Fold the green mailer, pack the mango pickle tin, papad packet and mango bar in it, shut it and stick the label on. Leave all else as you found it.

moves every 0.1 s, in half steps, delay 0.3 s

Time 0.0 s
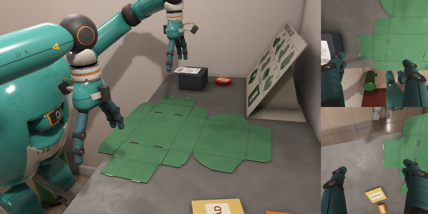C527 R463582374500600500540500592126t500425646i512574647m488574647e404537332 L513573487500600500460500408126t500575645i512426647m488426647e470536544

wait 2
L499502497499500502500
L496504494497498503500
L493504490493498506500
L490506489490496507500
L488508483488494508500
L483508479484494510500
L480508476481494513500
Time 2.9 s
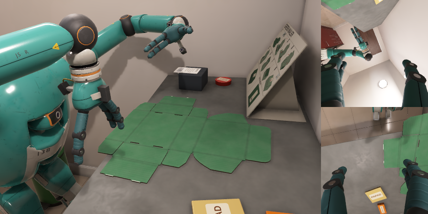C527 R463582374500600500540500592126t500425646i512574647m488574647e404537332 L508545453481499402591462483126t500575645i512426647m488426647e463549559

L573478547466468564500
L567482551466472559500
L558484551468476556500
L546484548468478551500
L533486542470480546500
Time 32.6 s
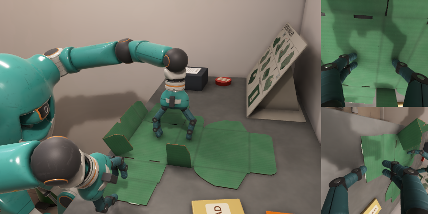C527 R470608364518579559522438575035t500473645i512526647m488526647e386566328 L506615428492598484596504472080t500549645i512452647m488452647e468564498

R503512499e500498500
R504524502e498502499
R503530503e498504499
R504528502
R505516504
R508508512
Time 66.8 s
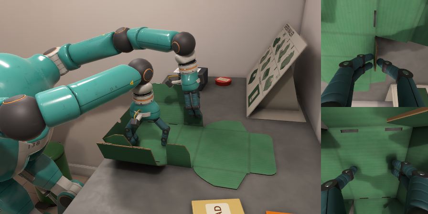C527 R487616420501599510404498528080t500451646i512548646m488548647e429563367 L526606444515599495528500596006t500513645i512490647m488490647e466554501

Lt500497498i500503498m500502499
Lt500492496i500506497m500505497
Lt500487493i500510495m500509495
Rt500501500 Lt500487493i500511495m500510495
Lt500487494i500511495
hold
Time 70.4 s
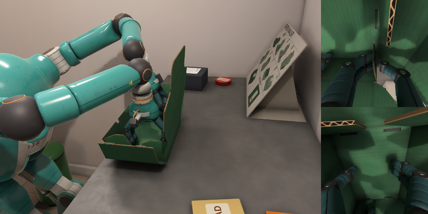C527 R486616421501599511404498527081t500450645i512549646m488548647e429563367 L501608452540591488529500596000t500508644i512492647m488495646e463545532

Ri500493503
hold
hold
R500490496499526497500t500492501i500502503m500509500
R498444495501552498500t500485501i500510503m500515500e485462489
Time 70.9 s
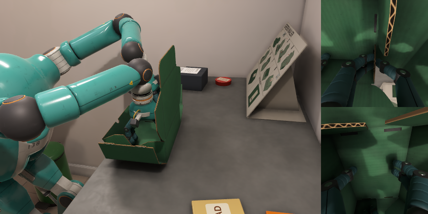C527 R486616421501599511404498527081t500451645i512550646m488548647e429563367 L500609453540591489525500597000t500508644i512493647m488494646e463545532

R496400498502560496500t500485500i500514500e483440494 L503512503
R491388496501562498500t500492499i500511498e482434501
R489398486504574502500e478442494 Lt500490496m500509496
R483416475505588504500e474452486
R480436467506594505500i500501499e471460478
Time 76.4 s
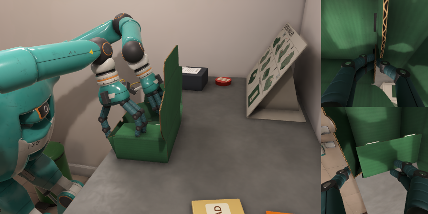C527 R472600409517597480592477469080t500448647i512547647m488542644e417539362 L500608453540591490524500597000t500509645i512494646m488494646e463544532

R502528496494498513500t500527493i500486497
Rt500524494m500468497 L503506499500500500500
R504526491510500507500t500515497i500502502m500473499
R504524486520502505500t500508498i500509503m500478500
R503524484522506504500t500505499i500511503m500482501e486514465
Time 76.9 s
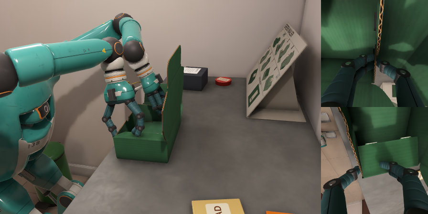C527 R472601409510595471594481472050t500461646i512516642m488540644e421539368 L500608453540591490524500597000t500509645i512494646m488494646e463544532

R501524483522510506500t500504500i500510502m500485501
R499524484520510505500t500503500i500507501m500487501 Li500514493m500509496
R498522486520508505500t500502500i500506501m500488501
R498524486t500502500m500489502
R499524488507506510500t500502500i500503501m500490502
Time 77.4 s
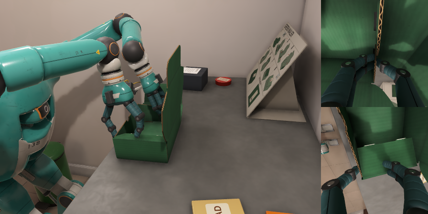C527 R472600408514598483593481467058t500457646i512527646m488537645e418539362 L500608454540591490524500597000t500509645i512494646m488494646e463544532

Rt500502500
Rt500501500i500502500m500491501
hold
hold
Ri500501500 Lt500492497i500511495m500507497
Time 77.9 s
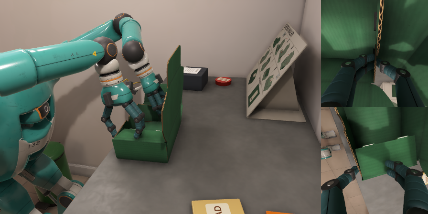C527 R472600408515598488591482463062t500455646i512532647m488536645e416540359 L500608454540591490524500597000t500509645i512494646m488494646e463544532

Lt500497499i500504498m500502499
Rm500492501 L503504499t500501500i500499500m500499500
Lt500502500i500498500m500498500
Lt500503500i500497500m500497500
Lt500504500i500496500m500496500
Rt500501500 Lt500513500i500487500m500487500
Lt500520500i500479500m500479500
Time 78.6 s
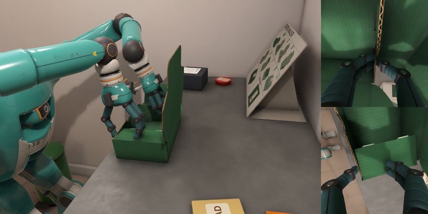C527 R473600407514598488591482463063t500455646i512533647m488536645e416540359 L500608453540591490524500597001t500511645i512492646m488492646e463544532

Lt500526500i500473500m500473500
Lt500524500i500474500m500473500
Li500482500m500482500
hold
hold
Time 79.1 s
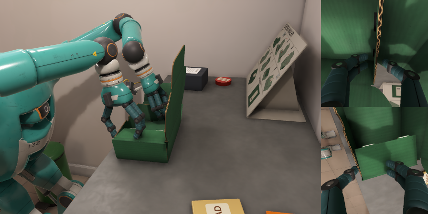C527 R473600407514598488591482463063t500455646i512534646m488536645e416540359 L500608453540591490524500597039t500530645i512473647m488473647e463544532

hold
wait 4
L503500499
L503494499
L503486499
L501478498498498504500
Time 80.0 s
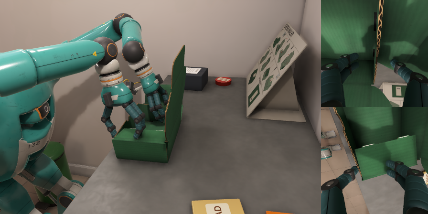C527 R473600407514598488591482463063t500455646i512534646m488536645e416540359 L500608453540591490524500597072t500545645i512456647m488456647e463544532

L496468498497492507500
L488440501488482516500e488476508
L479410503480472528500e482470516
L474396503475466535500e481468513
L474400508475460535500
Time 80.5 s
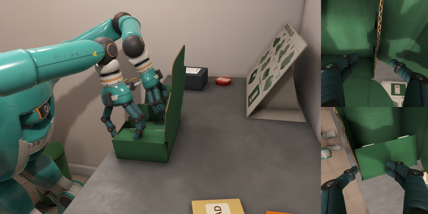C527 R473600407514598488591482463063t500455646i512534646m488536645e416540359 L500603453538592490522502598073t500546645i512456647m488456647e462543532

L474418528479442530500
L476442551484422526500
L483472569492412518500e471482548
L488496578499408513500e471486548
L490508579501406512500e481504546
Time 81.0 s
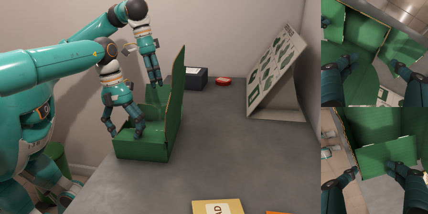C527 R473600407514598488591482463063t500455646i512534646m488536645e416540359 L492578457517597480481523595073t500546645i512456647m488456647e457535537

L492518580501408512500e486516544
L493542576502416510500e485516542
L496568566503428508500
L499590541502454505500
L502598519501482503500
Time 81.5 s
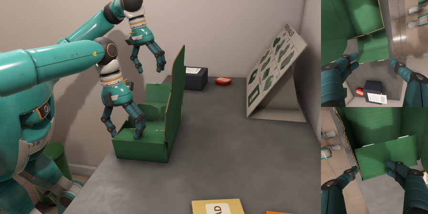C527 R473600407514598488591482463063t500455646i512534646m488536645e416540359 L488576478517598491413520546073t500546645i512456647m488456647e450534551

L502564505
L503522499
L502502496500500500500
hold
hold
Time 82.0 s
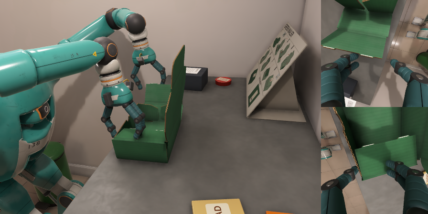C527 R473600407514598488591482463063t500455646i512533646m488536645e416540359 L487596488515599498402515512073t500546645i512456647m488456647e449541558

hold
hold
L492492459
L483482417e525472437
L478480400500498500500e526466420
L478482404e524474421
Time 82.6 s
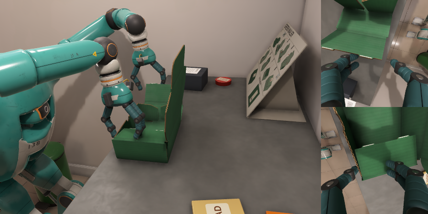C527 R473600407514598488591482463063t500455646i512534646m488536645e416540359 L487596488515599498402515512073t500546645i512456647m488456647e449541558

L481488416e518482427
L486496425e515486434
L489506433e513494442
L494514446e511498452
L506522472
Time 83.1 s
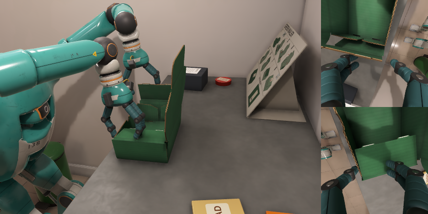C527 R473600407514598488591482463063t500455646i512534646m488536645e416540359 L481591465515599499402515511073t500546645i512455646m488456647e456534539

L516528494
L516532503i500499500
L511532505
L507534503
L505534503i500499501
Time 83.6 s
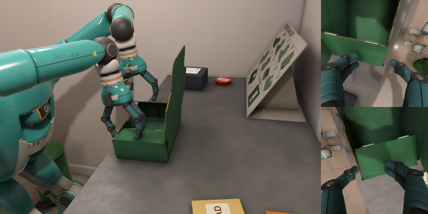C527 R473600407514598488591482463063t500455646i512534646m488536645e416540359 L480595454515599498402515511073t500546645i512456646m488456647e459534529

L504536502507500503500m500499501
L504536500515502507500
Ri500506500m500503501 L504534500516504508500i500499501
L506534501513504510500m500501503
L506532501510504511500
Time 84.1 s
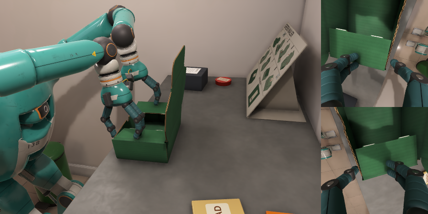C527 R472600407514598488591482463063t500455646i512534647m488537645e416540359 L481599454518598498402518511074t500546645i512455646m488455645e460536529

Rt500503500i500505500m500502502 L506532501508504512500m500501504
L507530503506504511500
Ri500504501m500502503 L507528503501504512500i500501499m500501504
L507528503497504512500
Ri500501500m500502504 L506524505492504512500
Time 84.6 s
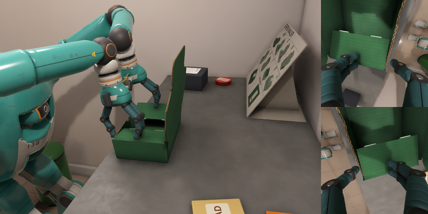C527 R472600408514598488591483463065t500457646i512539646m488539644e416540359 L481600453519598507403518517074t500546645i512454647m488455645e460536523

Rm500503504 L506512507492502512500m500500503
Rt500502500i500499500 L505500504
L502488501e496492500
Rt500503499 L502480501m500500501
Rm500505504 L500474500m500500499
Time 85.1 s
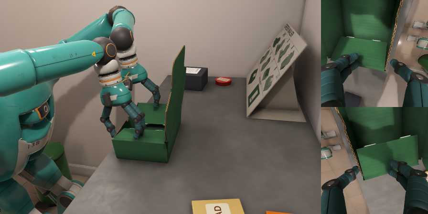C527 R472600408514598488591483463066t500457646i512541647m488539645e416540358 L481600454518598503403517518073t500546645i512455646m488455647e460536526

Rm500506504 L500474500m500500498
L502484501
Rt500503500m500507503
hold
Rm500508502 Lm500500499
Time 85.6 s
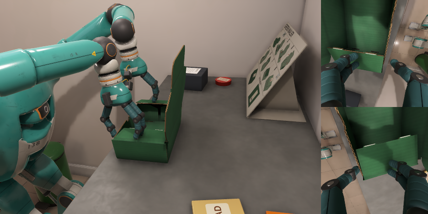C527 R472600407514598488591482462065t500458645i512541647m488539647e416540359 L480593454514599502403513518073t500546645i512455646m488456648e459534527

hold
Rm500508502
Rm500508502
Rm500509502 L505504498
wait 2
Rm500510503
Lm500499500
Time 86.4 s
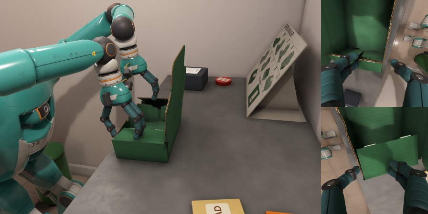C527 R472600407514598488591482462064t500459645i512541647m488539646e416540359 L480593455514599503403513518073t500546645i512455646m488456646e459534527

Rt500502501m500510503 L510494507495514502500t500491500i500509500m500509500
Rm500510502 L520478523483540503500t500488500i500512500m500512500
Rm500511502 L528466535474558503500t500488500i500512500m500512500
Rt500501500 L530462540472562503500t500488500i500512500m500512500
L530466536473564501500t500497500i500503500m500503500e483524574
L527470532473564496500t500486497i500511498m500511498
Rm500511501 L524474529476564491500t500496500i500505500m500504500
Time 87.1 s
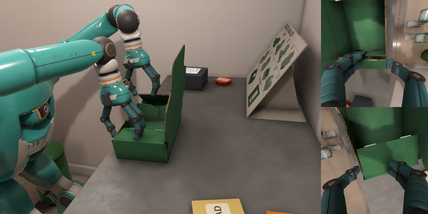C527 R472600407514598488591482462064t500459646i512541647m488540647e415540358 L483588459511599488410515541053t500536645i512465646m488465646e458537538

Rt500501499m500512501 L522480528477564487500t500489497i500509498m500509498
L520484524480562482500t500502501i500500501m500500501
L514490522480562476500
Rm500512502 L512494521480560471500
L512498521479558468500t500502501e481516535
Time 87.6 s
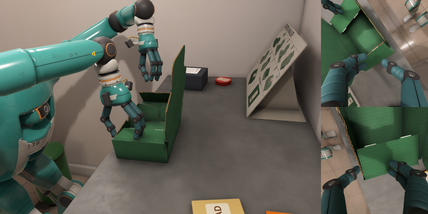C527 R472600408514598488591483462064t500459646i512541647m488540646e416540359 L489579467501592460449535579031t500524644i512476646m488475646e454544554

Rt500500501m500512502 L513504528476556471500
Rt500500501 L515512544470550475500
Rt500499500 L517536550470536484500
Rt500500499 L515570540476518495500
Rm500513502 L511596523484506501500
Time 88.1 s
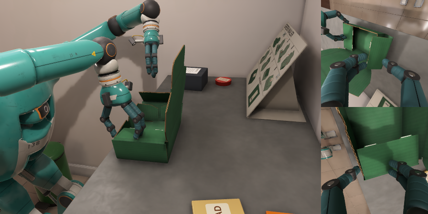C527 R471600407514598488591483462065t500459645i512541647m488540646e416540359 L491577474498582443508557582034t500526645i512475646m488475646e449550564

L506606507488502501500
Rt500501500 L503584499493502501500
L503542499e499504502
hold
hold
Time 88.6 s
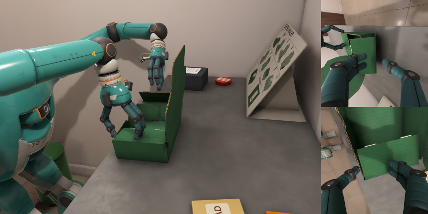C527 R471600407514598488591483462066t500458645i512541647m488540646e416540358 L493595482492568428525572565034t500526645i512475646m488475646e443559574

Rm500513503
hold
Rt500502501 L502498481
Rm500514502 L496492452
L490486431
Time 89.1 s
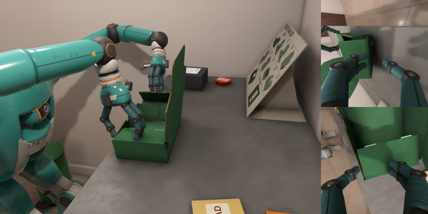C527 R472600407514598488591483462066t500458645i512541647m488540646e416540359 L493600482491568427525573564034t500526645i512475646m488475646e443560575

L488486426
L488490431
L490498436e526494468
L492504446504498500500e523492469
L495512458512498497500e521490470
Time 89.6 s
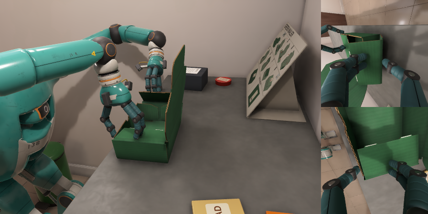C527 R471600407514598488591483462065t500458646i512541647m488541647e416540359 L490597469491568427525572564034t500526645i512475646m488475646e448560569

L498516471521498497500t500503501e520482465
Rt500501499 L500512480531496495500t500502501
L501512483539494492500
L500514485542494491500
L503512488542494491500
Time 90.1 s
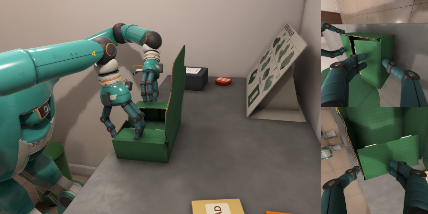C527 R471600408514598488591483462065t500458646i512541647m488541647e416540359 L487598457493574433526566571034t500526645i512475646m488475646e454557561

L505512489540494490500
L503514488540494490500
Rm500512501 L503514488542494491500t500499500e515470425
L503514488542494491500e510468421
L503514488542496491500t500499499e508474420
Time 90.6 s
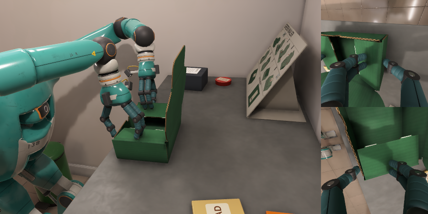C527 R471600408514598488591482462066t500458645i512541647m488541647e416540359 L487601455504594465526533591036t500528646i512474646m488475646e460549546

L502516490542496491500t500498499e506482419
L502518490540494490500e504486416
Rt500501500m500510502 L503514493530496492500e500490434
L504508495514498498500
Rm500509502
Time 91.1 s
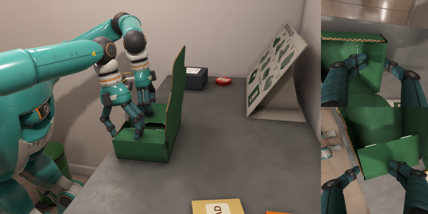C527 R472600408514598488591483462066t500458645i512541647m488543646e416540359 L487604453514599503523493597036t500528646i512474646m488475646e463542524

Rt500500501m500508502 L505504498500500500500t500498500
L503504497i500501500
Rm500507502 L503504499t500499500i500500501m500505500
Rt500501500 L504506500499500502500t500501500i500499500
Rm500506503 L505508503497500503500
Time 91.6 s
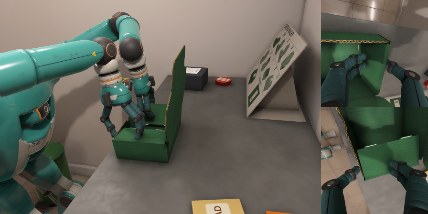C527 R472600408514598488591483462067t500458645i512541647m488543646e416540359 L487606453517597517520479596036t500527645i512474647m488475646e463541516

L505510504495500502500t500494499i500505499m500503499
L505510504493502501500
Rt500501499m500505502 L504510506490502502500i500505499m500502499
L506508507485502504500t500494499i500505499m500504499
Rt500502499m500505502 L505508509482502505500t500494499i500505499m500506499
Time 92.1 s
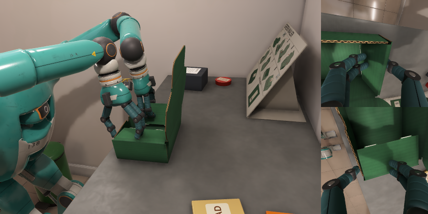C527 R472600408514598488591482462067t500458646i512541647m488543647e416540359 L487607454516598514520483596032t500526645i512475646m488479646e464542519

L506510507482502505500i500506499m500506499
Rm500504502 L505512504487502505500t500496499i500506499m500507499
Rt500502500 L505512504492502503500t500496499i500507499m500508499
L504510502t500495498m500508498
Rm500503502 L503510499t500494499i500506499m500508498
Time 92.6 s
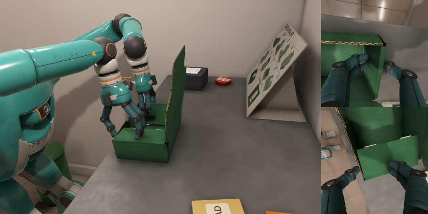C527 R472600408514598488591482462067t500458645i512541647m488542647e416540359 L488609455513599500523497597022t500520644i512480646m488481646e464545529

L503512499t500494498i500506498
Rm500501502 L503514499t500493498i500506498m500508498
L504516502t500492497i500507498m500508497
Rm500500502 L504516502t500491497m500509497
Rt500502501 Lt500490497i500507498
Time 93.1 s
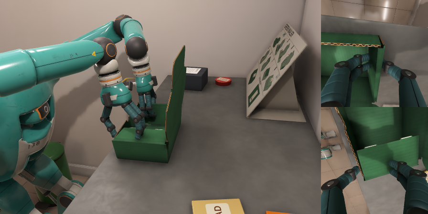C527 R472600408514598488591482462067t500458645i512541647m488543647e416540359 L488610456513599497523500597015t500517644i512484645m488485645e464546530

Rm500499502 Li500508498m500510497
Ri500500499m500499501 Lt500489496i500509497
Rm500498501 Lt500488496m500511496
hold
Rm500497502 Lt500487495i500510497m500513496
Ri500500501 Lt500486494i500511496
Rm500496502 L503518499
Lt500484494i500512496m500514495
Rt500503499m500495501
L504520502t500483493i500513496m500515494
Rm500494502 Lt500482492i500513495m500516494
Rm500494502 L504522502
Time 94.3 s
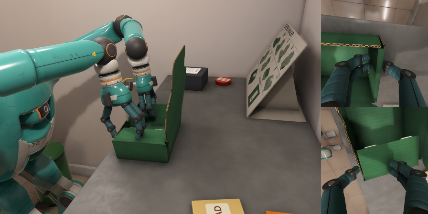C527 R472600407514598488591483463067t500458646i512541647m488543646e416540358 L488610455513599496523500597014t500517644i512485645m488486645e464546530

Rm500493502 Lt500480492i500514495m500517494
Lt500479491i500515495m500516494
Rm500492502 Lt500478490i500516494
Lt500478489m500517493
hold
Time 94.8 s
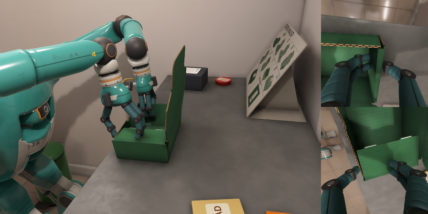C527 R472600407514598488591482463067t500458645i512541647m488543646e416540358 L488610456513599496523501597013t500516643i512485645m488487645e464546530

Ri500501499m500491501 L503522499t500477488i500517493m500518492
L503522499
Rm500491501 Lt500476488i500518493m500519493
Rm500490501
Lt500476488m500518493
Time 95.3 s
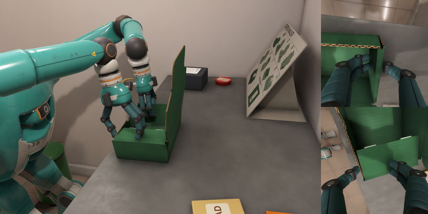C527 R472600407514598488591482463066t500458645i512541647m488543647e416540358 L488610456513599496523501597011t500515643i512487644m488487644e464546530

Ri500500501
Rt500503500m500490501
Rm500489501
Ri500499500 L503512495
L503508495
L503504495
Rm500488501 L501502494
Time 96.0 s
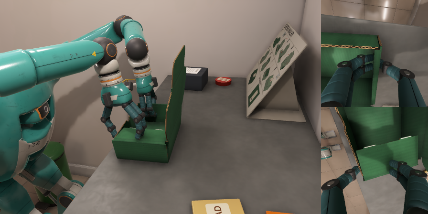C527 R472600407514598488591482463067t500458645i512541647m488542646e416540359 L488611456513599497523500597003t500512642i512492643m488492643e464546530

L501502494
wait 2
Rm500488501 L501506494
Rt500504500 L501510494
Rm500487501 L503512495
L503514495
L503516495
hold
Rt500504500m500486501
hold
Lt500483492i500510496m500512495
Lt500494498i500503499m500504499
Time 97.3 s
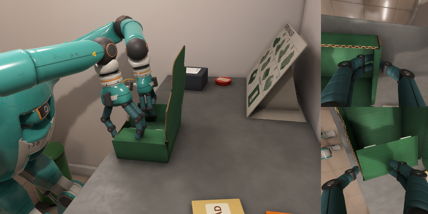C527 R472600407514598488591482463066t500458646i512541647m488542647e416540358 L488611456513599497523500597003t500512642i512492643m488492643e464547530

Rm500485500 L503514495t500501500i500499500m500499500
Rt500505500 Lt500502500i500498500m500498500
Lt500503500i500497500m500497500
L502506496t500503500i500496500m500496500
Lt500510502i500489502m500488502
Lt500513503i500488503m500488503
Rm500485501 Lt500509503i500489503m500489503
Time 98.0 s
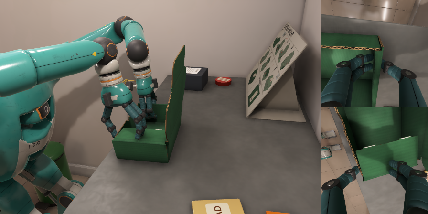C527 R472600407514598488591482463066t500457646i512541647m488541646e416540358 L488612456512599497523500597009t500516642i512490643m488490643e464547530

Lt500503501
Rt500506500
Lt500499500i500498500m500498500
Rm500485500 L503496499
L504468502i500499500e492480503
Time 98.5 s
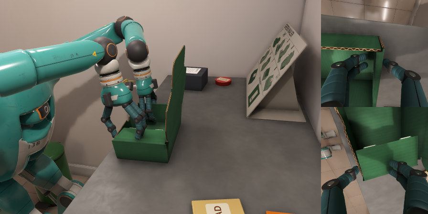C527 R472600407514598488591482463066t500458646i512541647m488541647e416540358 L488612456512599497523500597034t500527645i512477646m488477647e464547530

L505440504497500503500
L512438508481502509500
L523452513465504514500
L531468514454504518500
Rt500507499 L531484514451504521500
